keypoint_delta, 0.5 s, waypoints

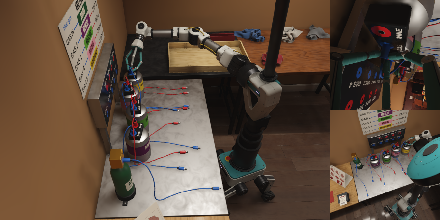R -243 934 1319, -26 58 -78, 88 -18 -43, 14, tips 0 -16 198, 7 9 198, -8 9 198. Base. Camera 1181, -2 70 71, 100 2 0

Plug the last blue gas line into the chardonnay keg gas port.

R556472542482505510519497492t500492501i513504501m488504501 B500500500
